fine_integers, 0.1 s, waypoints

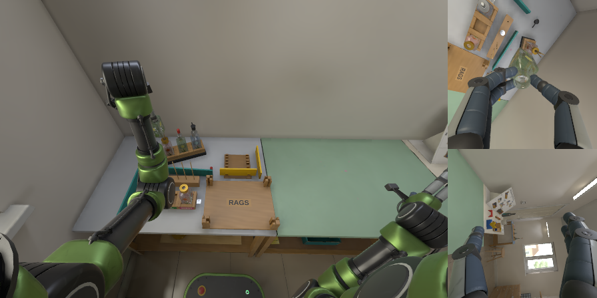R 392 -624 344, 61 -79 4, -2 3 100, 126, tips 0 -75 146, 12 74 147, -12 74 147. L 594 278 431, 29 7 -95, 82 49 29, 18, tips 0 19 145, 12 -16 147, -12 -16 146. Base. Camera 112 2 805, 66 2 -75, 3 -100 0
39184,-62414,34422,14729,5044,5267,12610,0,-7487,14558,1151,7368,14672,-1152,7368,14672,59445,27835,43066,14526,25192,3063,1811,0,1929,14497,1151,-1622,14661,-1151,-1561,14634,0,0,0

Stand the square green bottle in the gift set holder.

39243,-62441,34386,14795,5099,5246,12610,0,-7483,14560,1151,7360,14675,-1151,7360,14675,53552,28145,35165,14655,25291,3014,421,0,1020,14200,1152,-831,14350,-1151,-599,14264,3,-56,-3
